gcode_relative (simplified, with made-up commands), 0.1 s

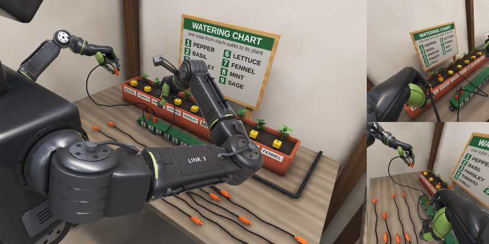R 496 27 228, -25 35 -90, 76 65 4, 26, tips 16 18 106, 16 76 108, 6 43 74, -10 40 66, -22 39 59. L 557 317 244, 21 -48 -85, -89 25 -37, 2, tips 16 -35 124, 16 -58 125, 7 -45 63, -10 -43 56, -22 -42 51. Base. Camera -97 -470 664, 70 45 -56, 58 -81 8

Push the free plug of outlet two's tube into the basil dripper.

T1 G91 G1 X0.0 Y0.0 Z0.0 A0.0 B0.0 C0.0 S26.5
T2 G91 G1 X16.7 Y7.4 Z-1.2 A0.0 B2.6 C3.4 S0.0
T2 M100 (thumb) 0.0 1.0 0.0
